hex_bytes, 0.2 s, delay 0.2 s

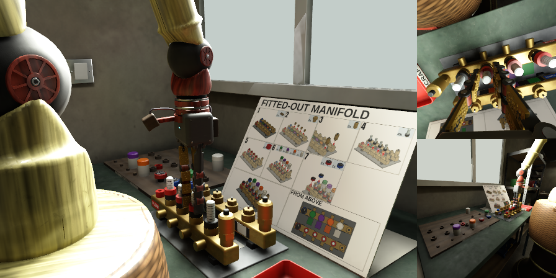R -33 269 629, 0 100 0, -35 0 94, 24. Base. Camera 1215, -1 22 97, 100 3 0

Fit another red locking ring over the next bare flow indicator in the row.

800800800800800800BAF800800800
